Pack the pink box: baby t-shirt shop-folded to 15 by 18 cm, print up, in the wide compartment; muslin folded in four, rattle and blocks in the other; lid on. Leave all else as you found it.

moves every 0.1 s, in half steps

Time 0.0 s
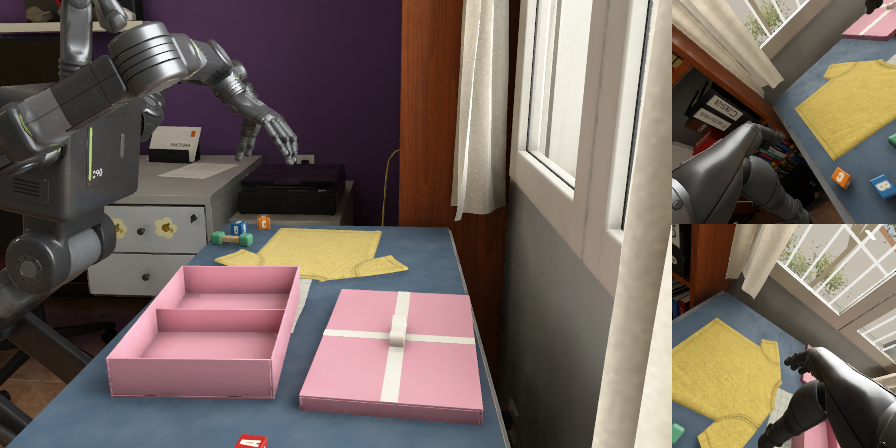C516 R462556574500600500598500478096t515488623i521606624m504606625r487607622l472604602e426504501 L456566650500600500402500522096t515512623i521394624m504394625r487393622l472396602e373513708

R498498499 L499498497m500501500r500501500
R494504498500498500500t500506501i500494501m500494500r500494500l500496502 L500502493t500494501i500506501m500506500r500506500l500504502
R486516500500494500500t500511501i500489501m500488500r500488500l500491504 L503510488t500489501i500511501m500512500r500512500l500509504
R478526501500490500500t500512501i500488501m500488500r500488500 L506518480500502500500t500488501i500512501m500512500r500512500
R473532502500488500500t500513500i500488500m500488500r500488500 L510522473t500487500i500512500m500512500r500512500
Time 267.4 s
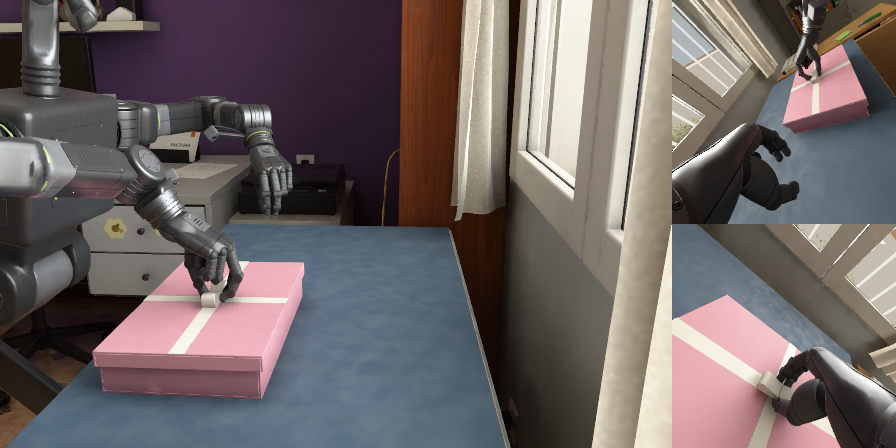C516 R449594480501600500599499489016t515533624i524564625m507565625r490543556l478542551e392528412 L463582567507598484462518591036t515479624i524428625m506427625r490460566l478461559e415542665

R497504501
R497504501
R497502501
R498502499
R498504499
hold
Rt504529487i497483494
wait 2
R498506499
R497508498
R497510498
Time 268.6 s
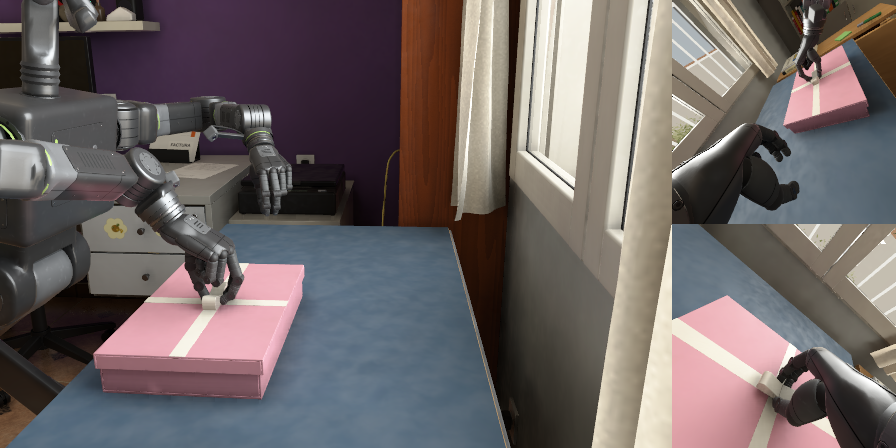C516 R449595481501600500599499489016t515534624i524564625m507565625r490543556l478542551e392529412 L463582567507598484462518591036t515479624i524428625m506427625r490460566l478461559e415542665

hold
hold
R497512498
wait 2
R497506498t502515495i499491497m500492497 Lt500506500i500494500m500494500
R497502498t500499500i500499500m500499500 Lt500511500i500489500m500489500
R497498498i500501500m500501500 Lt500516500i500484500m500484500
R497496498t500499500i500502500m500502500 Lt500518500i500483500m500483500
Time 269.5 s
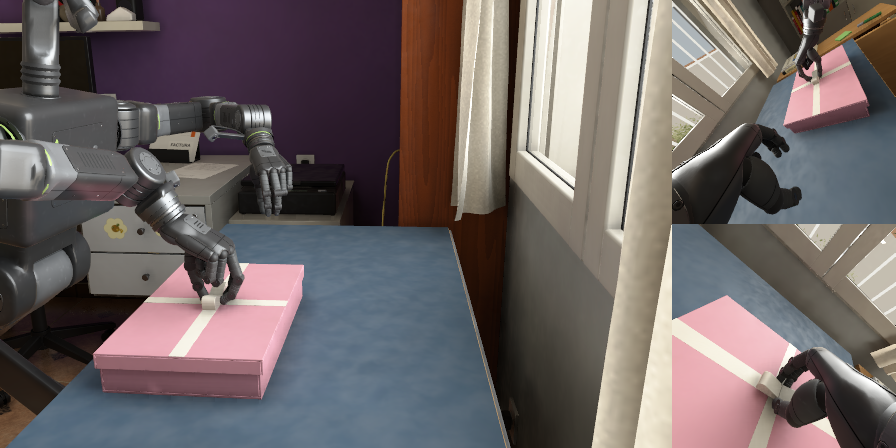C516 R449595481501600500599499489019t515531624i524565625m507566625r490543556l478542551e392529412 L463582567507598484462518591057t515489625i524417625m506417625r490460566l478461559e415542665

R498496499t500499500i500502500m500502500 Lt500518500i500483500m500483500
R498494499t500498500i500503500m500503500 Lt500517498i500486499m500483500
R498488499t500489500i500508500m500508500r500498504l500499503 Lt500511498
R497482501t500484500i500513500m500513500r500499503 Li500494499
R497474501t500482500i500516500m500516500r500498507l501498506e496478502
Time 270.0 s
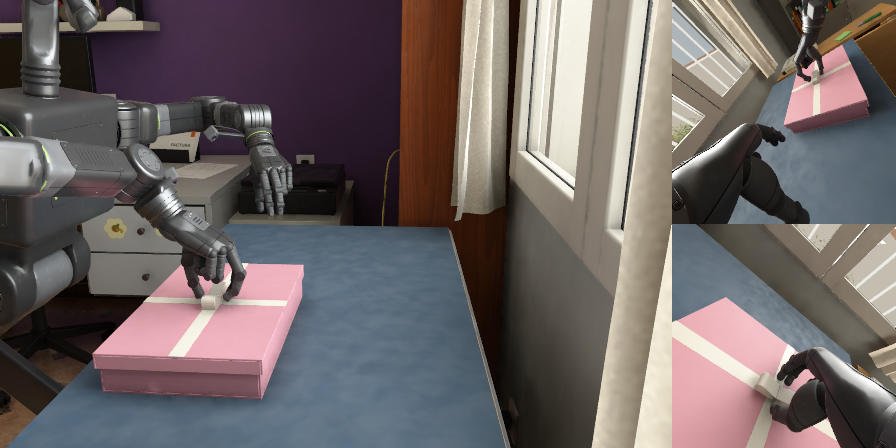C516 R449593481501600500599499489038t515521625i524575625m507575626r490542558l478541553e392528412 L463582567507598484462518591096t515512623i524396625m506394625r490460566l478461559e415542666

R498464499t500483500i500517500m500517500r500500504l500499503
R498454499t500483500i500518500m499517500r500500504l500500503
R498448499t500482500i500516500m499517500r500500502l500500502
R499446497t501482498i500514498m500515499r500500502
R500448493
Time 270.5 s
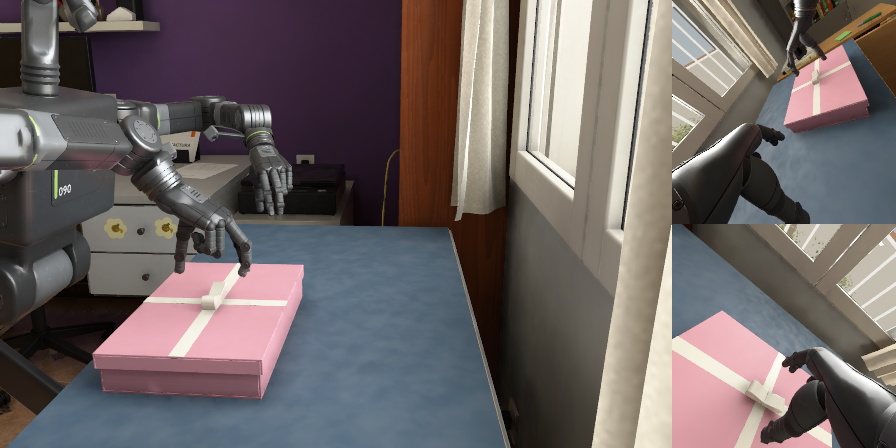C516 R449582480501600500599499489094t515493624i524602625m506602626r490541564l478540558e389521412 L463582567507598484462518591096t515512623i524394624m506394625r490460566l478461559e415541665

R501448487i500504499r500499501l501500501
R502448482m500501500r500499501
R501454479
R502462478r500500501l500499501
R503468481r500500501
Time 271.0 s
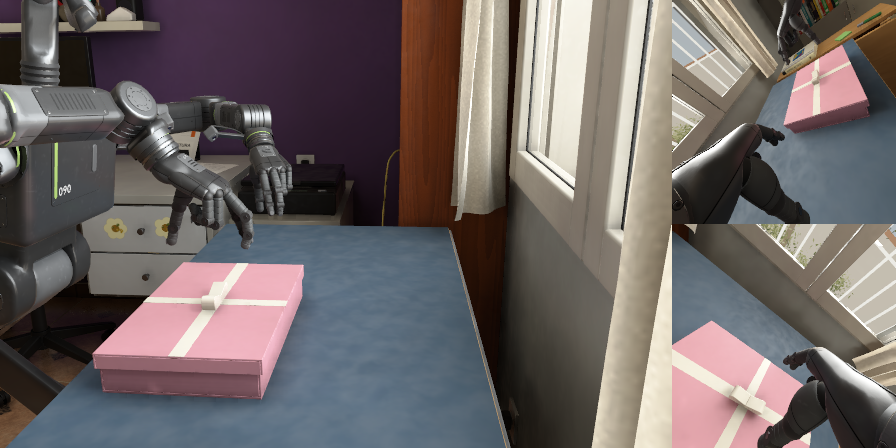C516 R450570476501600500599499489096t516487623i524606624m506606625r490540565l479540559e383518410 L463582567507598484462518591096t515512623i524394624m506394625r490460566l478461559e415541665

R501474484
R500482488
R500488493
R499492497
R498496499
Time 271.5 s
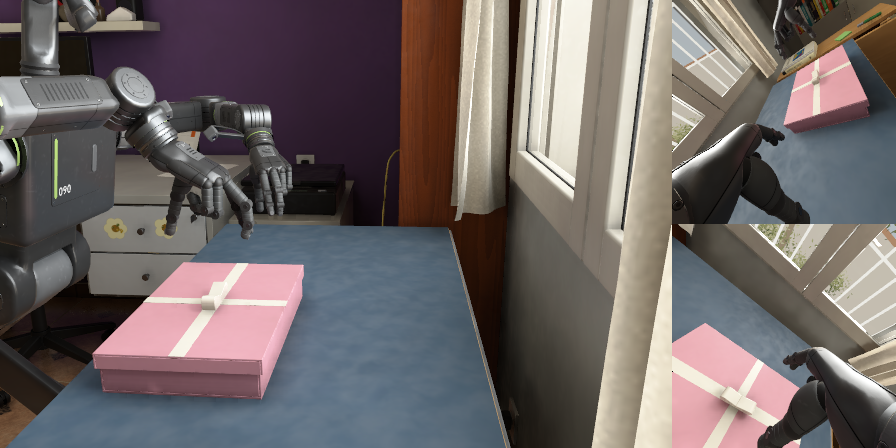C516 R450566473501600500599499489096t516487623i524606624m506606625r490540566l478539560e381517410 L463582567507598484462518591096t515512623i524394624m506394625r490460566l478461559e415541665

hold
hold
hold
R498500499
hold
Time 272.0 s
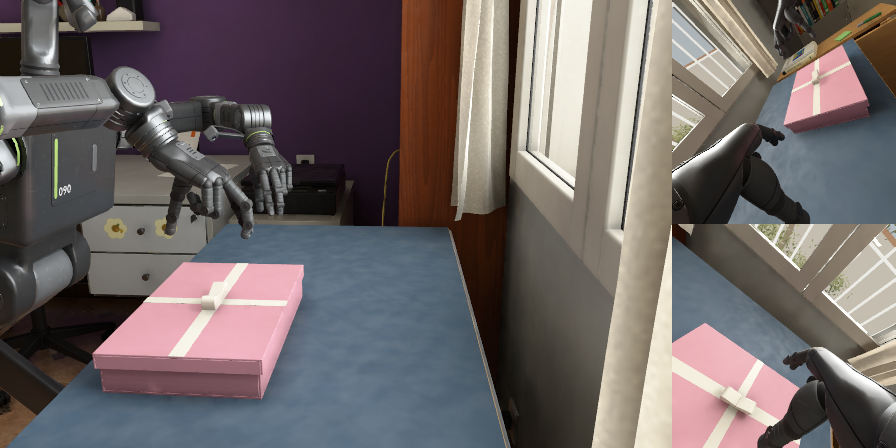C516 R450566473501600500599499489096t516487623i524606624m506606625r490540566l478539560e381518410 L463582567507598484462518591096t515512623i524394624m506394625r490460566l478461559e415541665

R498500499
hold
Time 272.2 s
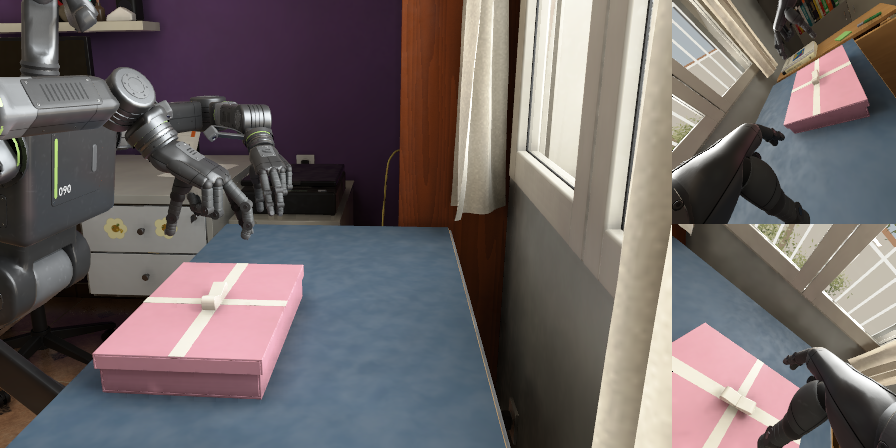C516 R450566473501600500599499489096t516487623i524606624m506606625r490540566l478539560e381518410 L463582567507598484462518591096t515512623i524394624m506394625r490460566l478461559e415541665

hold
hold
hold
hold
hold
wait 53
done
